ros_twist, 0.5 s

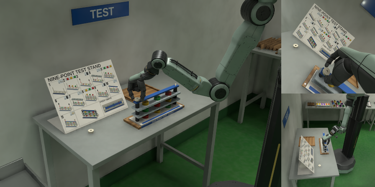R 584 193 159, 0 0 -100, 93 -38 0, 15, tips 10 33 149, 29 80 150, 8 53 84, -14 50 75. Base. Camera 25 1521 863, 34 -84 -43, -93 -38 0

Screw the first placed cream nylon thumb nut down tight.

twist: {linear: {x: 0.000, y: 0.000, z: 0.000}, angular: {x: 0.00, y: 0.00, z: 0.00}}
gripper: {position: 0.000}
thumb: {thumb_x: 0.015, thumb_y: 0.031, thumb_z: -0.003}
index: {index_x: -0.007, index_y: -0.032, index_z: -0.006}
middle: {middle_x: 0.000, middle_y: 0.000, middle_z: 0.000}
ring: {ring_x: 0.000, ring_y: 0.000, ring_z: 0.000}
cmd_vel: {linear: {x: 0.000, y: 0.000}, angular: {z: 0.000}}
